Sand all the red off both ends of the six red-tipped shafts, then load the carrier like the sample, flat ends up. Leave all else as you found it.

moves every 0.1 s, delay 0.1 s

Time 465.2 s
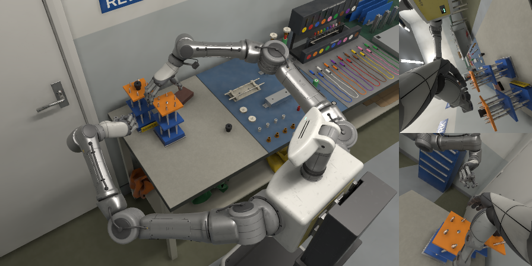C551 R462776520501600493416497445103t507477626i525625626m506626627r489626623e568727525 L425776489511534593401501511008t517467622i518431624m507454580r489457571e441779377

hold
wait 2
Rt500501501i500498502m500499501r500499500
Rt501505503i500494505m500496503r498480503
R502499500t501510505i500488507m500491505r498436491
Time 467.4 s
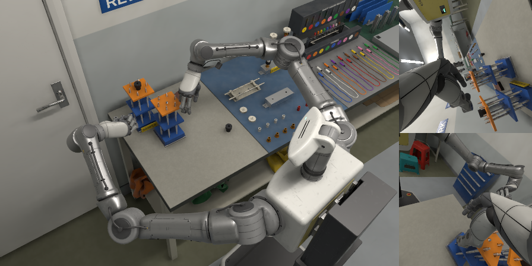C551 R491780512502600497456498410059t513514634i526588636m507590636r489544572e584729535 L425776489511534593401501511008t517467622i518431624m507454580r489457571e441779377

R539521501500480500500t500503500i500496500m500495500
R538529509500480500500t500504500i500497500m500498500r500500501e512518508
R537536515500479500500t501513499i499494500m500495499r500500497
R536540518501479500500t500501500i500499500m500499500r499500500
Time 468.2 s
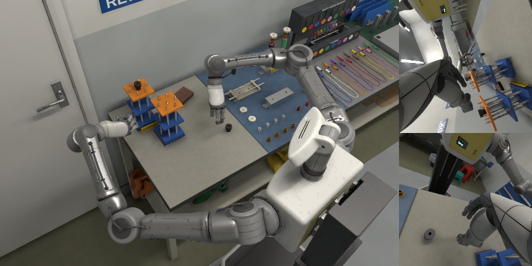C551 R520807521501600499512499401050t513518634i526584635m507585635r489543571e598745542 L425776489511534593401501511008t517467622i518431624m507454580r489457571e441779377

R532537516501482500500
R527530513501485500500
R516517508500491500500
R506506503
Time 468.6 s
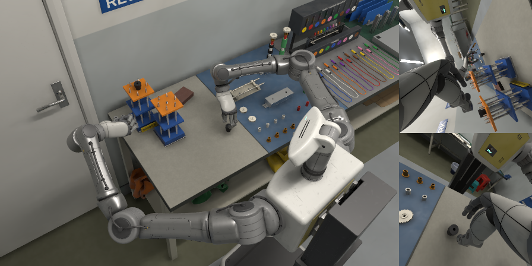C551 R532821528500600500535500406051t513517634i526584635m507585635r489544572e603753544 L425776489511534593401501511008t517467622i518431624m507454580r489457571e441779377

R501500500
R501499499
hold
hold
hold
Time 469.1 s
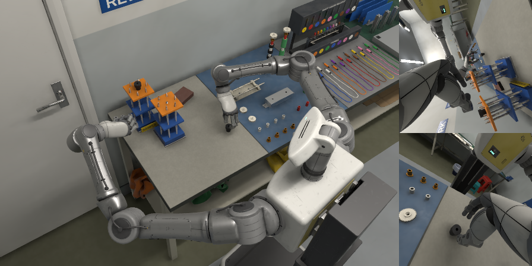C551 R532822528500600500536500407051t513517634i526584635m507585635r489544572e604754544 L425776489511534593401501511008t517467622i518431624m507454580r489457571e441779377

R500499500
hold
hold
hold
R501510501e495505499
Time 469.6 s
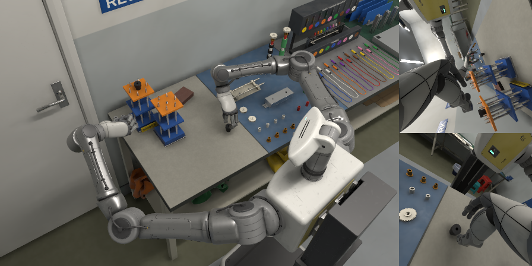C551 R532822528500600500535500406051t513517634i526584635m507585635r489544572e603754544 L425776489511534593401501511008t517467622i518431624m507454580r489457571e441779377

R501521502e494510499
R501526501
R500522500
R501514500
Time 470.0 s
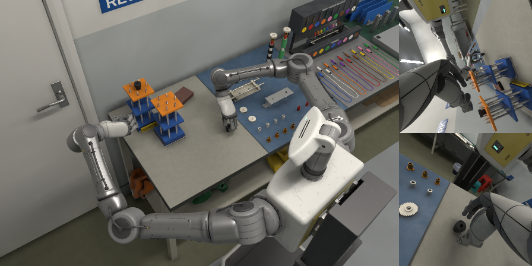C551 R532830529500600499535499406051t513517634i526584635m507585635r489544572e602757544 L425776489511534593401501511008t517467622i518431624m507454580r489457571e441779377

hold
hold
hold
Rt501504500i500497500m500497500
Rt501507500i500493500m500493500
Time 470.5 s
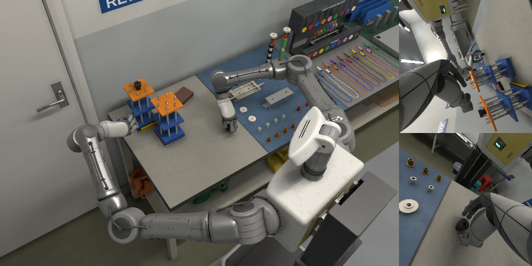C551 R532832529500600500535500406051t513517634i526584635m507585635r489544572e602759544 L425776489511534593401501511008t517467622i518431624m507454580r489457571e441779377

Rt502510500i500490500m500490500
Rt502510501i500489500m500489500
Rt501509501i500489500m500489500
Rt501508500i500495500m500495500
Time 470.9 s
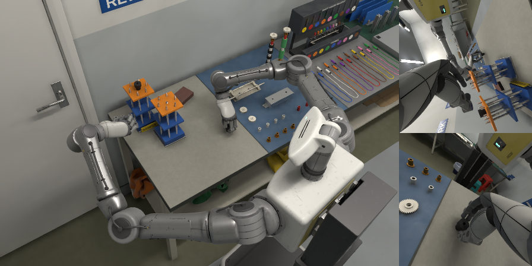C551 R532832529500600500535500406029t515528634i526573635m507573635r489544572e602759544 L425776489511534593401501511008t517467622i518431624m507454580r489457571e441779377

Rt500500499i500499500m500499500
Rt501508497i499497498m499497498r500500499
R501500499t501516495i499492497m499492496r500500497
Rt502522494i498489497m499490496
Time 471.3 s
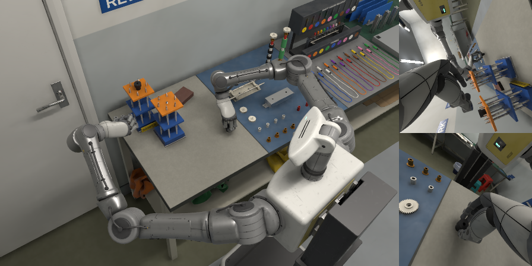C551 R532832529500600500535500406026t515529634i526571635m507571636r489544572e602759544 L425776489511534593401501511008t517467622i518431624m507454580r489457571e441779377

Rt502521494r500500497
Rt501516496i499491498m500493498r500500497
Rt500513497i499492498m500494498r500500497
Rt500513497r500500497
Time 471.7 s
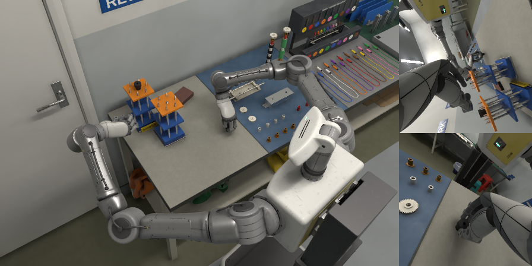C551 R532832529500600500535500406023t515531634i525571635m506570635r489544568e602759544 L425776489511534593401501511008t517467622i518431624m507454580r489457571e441779377

Rt500513497r500501497
R502495500t500513496r500501497
R502487500500499500500t500513496r500501497
R504475504500498500500t500513496r500501497
